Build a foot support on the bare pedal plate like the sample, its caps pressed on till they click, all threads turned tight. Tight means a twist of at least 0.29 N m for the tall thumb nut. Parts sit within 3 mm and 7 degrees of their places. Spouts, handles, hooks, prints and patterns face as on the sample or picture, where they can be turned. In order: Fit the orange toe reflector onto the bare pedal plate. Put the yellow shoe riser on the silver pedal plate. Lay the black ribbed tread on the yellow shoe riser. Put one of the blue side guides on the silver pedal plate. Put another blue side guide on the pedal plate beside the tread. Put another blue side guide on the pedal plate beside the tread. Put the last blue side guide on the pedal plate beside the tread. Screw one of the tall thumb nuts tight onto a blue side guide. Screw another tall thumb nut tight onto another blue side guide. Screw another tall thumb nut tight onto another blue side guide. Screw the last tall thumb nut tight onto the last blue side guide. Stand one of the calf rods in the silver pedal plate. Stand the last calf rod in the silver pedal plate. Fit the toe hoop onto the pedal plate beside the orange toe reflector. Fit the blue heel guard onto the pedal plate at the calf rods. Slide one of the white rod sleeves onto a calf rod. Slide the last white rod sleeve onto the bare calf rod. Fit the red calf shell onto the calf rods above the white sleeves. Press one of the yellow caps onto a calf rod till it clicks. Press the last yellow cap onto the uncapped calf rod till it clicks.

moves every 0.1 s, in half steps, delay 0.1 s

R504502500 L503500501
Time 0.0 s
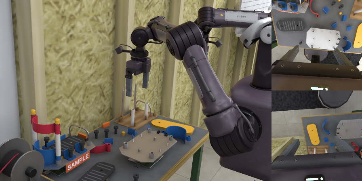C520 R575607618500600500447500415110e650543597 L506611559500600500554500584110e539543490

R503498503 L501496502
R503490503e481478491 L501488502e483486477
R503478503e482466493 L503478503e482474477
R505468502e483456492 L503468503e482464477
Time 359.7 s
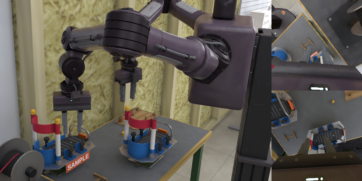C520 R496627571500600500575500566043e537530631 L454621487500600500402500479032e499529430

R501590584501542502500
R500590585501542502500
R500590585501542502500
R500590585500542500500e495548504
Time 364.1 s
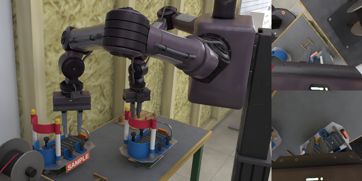C520 R507649580499600500591501541015e544549642 L454621487500600500402500479032e499529430

R538434405499462498500e433454431
R539436407499462498500e434438417
R538434405500464500500e441430408
R538436405500464500500e450434404
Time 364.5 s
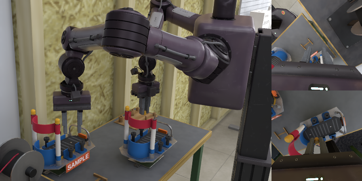C520 R515633559500600500576500565015e533538630 L454621487500600500402500479032e499529430

R536446417499466498500e462450412
R531458430499472498500e470468426
R523478451498482501500
R514496472498490501500
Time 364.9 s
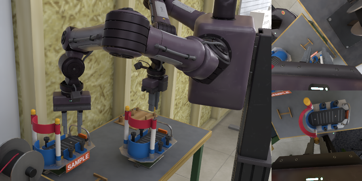C520 R522622542500600501558500581015e527525613 L454621486500600501402500479032e499529430

R509504490
R504504498500498500500
hold
hold
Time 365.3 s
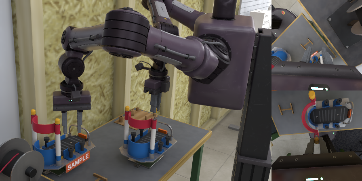C520 R523622539500600500556500583015e525525609 L454621487500600500402500479032e499529430

R504512500
R506522499
R505524502499500498500
R504522500
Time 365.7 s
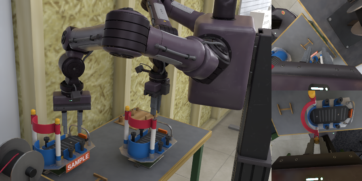C520 R523625539500600500555500583015e524526608 L454621487500600500402500479032e499529430

R504520500
R504516500
R503510503
hold
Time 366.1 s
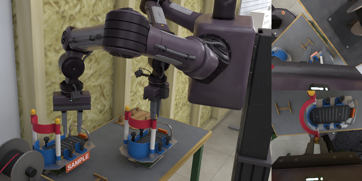C520 R523629539501600500556500583015e523529608 L454621487500600500402500479032e499529430

hold
hold
R503510503
R503518503
R507524506
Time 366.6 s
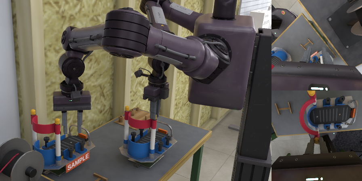C520 R523629539500600500556500583015e523529608 L454621487500600501402500479032e499529430

R508530508
R506534508
R506536508
hold
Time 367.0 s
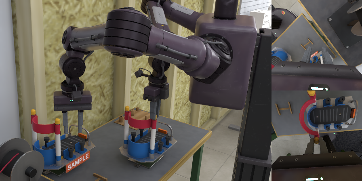C520 R523629539500600499555501583015e523529608 L455621487500600501402500479032e498529430

hold
R507536506
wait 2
R509530505
R509522505
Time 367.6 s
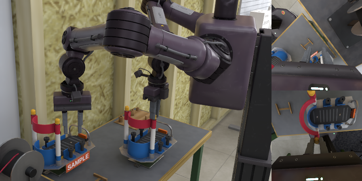C520 R523629539500600499556500583015e523530609 L455621487500600501402500479032e498529430

R508512503
R508504503500500500514
R507500501
hold
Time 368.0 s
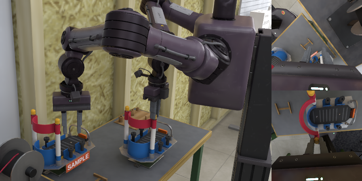C520 R523629540500600499556500583015e523530609 L454621487500600500402500479032e498529430

hold
hold
hold
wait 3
R504502500
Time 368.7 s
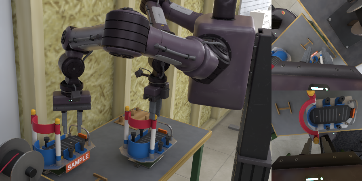C520 R523629539500600500555500583029e523529609 L454621487500600500402500479032e499529430

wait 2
R503490501
R502476504500500500540
R498468516500500500540
R490466533500500500540
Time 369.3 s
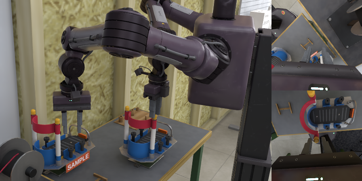C520 R523626539500600500556500583029e524528609 L454621487500600500402500479032e499529430

R476462560500500500540e534476540
R464456583500500500540
R459454592500500500535e557466552
R461458586e553462532
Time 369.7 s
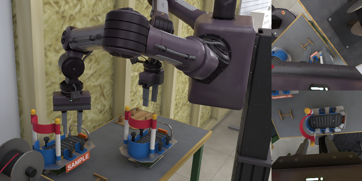C520 R517617551500600500555500583059e533523622 L454621487500600501402500479032e499529430

R471468565e532474513
R484480539
R494492518
hold
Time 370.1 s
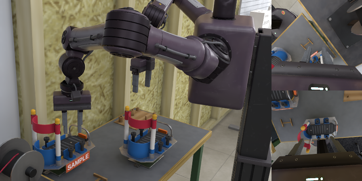C520 R510610565500600499555500583080e545517630 L455621487500600500402500479032e499529430

hold
hold
hold
hold
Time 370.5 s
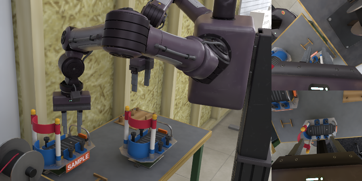C520 R509610566500600500555500583080e546517631 L454621487500600501402500479032e499529430

hold
hold
hold
hold
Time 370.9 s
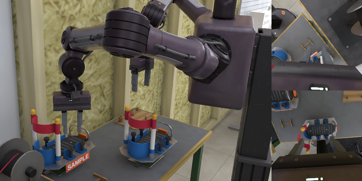C520 R509610566500600500555500583080e546517631 L454621487500600500402500479032e499529430

hold
hold
hold
hold
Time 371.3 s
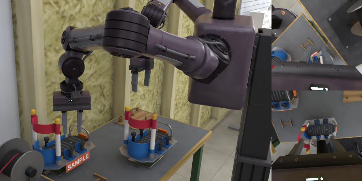C520 R509610566500600500555500583080e546517631 L454621487500600500402500479032e499529430

done
